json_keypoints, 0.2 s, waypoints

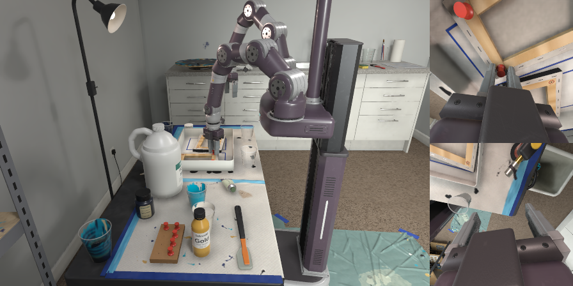R 321 -439 240, 1 -1 -100, 52 -86 1, 94. L 366 -68 40, 0 0 -100, 86 -52 0, 25. Base. Camera 151 1191 648, 15 -90 -41, -99 -15 -2
{"right": {"points": [320.1, -437.7, 359.9, 291.8, -389.8, 239.3, 350.7, -487.3, 240.6]}, "left": {"points": [366.0, -68.1, 159.9, 385.3, -79.9, 39.9, 346.4, -56.5, 40.0]}, "base": [0.0, 0.0, 0.000]}

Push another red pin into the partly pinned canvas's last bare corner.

{"right": {"points": [320.8, -439.3, 358.7, 292.8, -390.3, 238.4, 350.4, -488.7, 239.0]}, "left": {"points": [365.2, -68.4, 174.9, 385.2, -80.0, 55.0, 346.4, -56.4, 54.9]}, "base": [-0.1, 0.3, 0.000]}
